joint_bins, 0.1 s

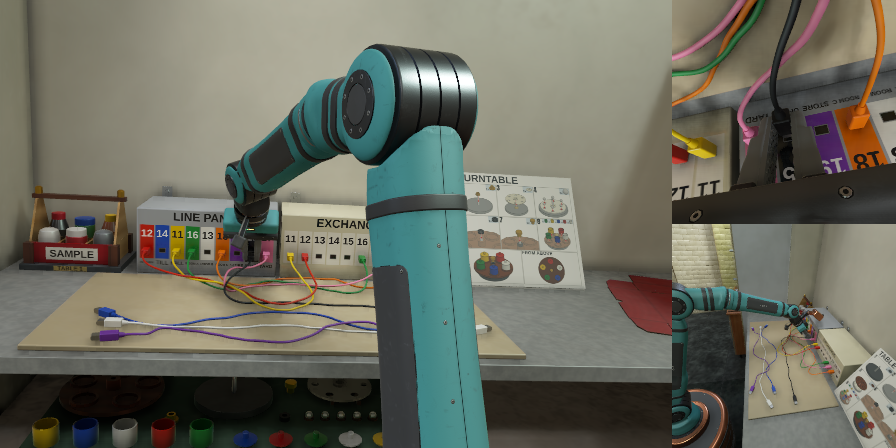R joints -10 12 98 -19 37 31, 877 101 65, 58 -9 -81, 16 99 0, 14. Camera -344 260 381, 94 -27 -19, -26 -96 6

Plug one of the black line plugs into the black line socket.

128 129 126 128 128 127 0
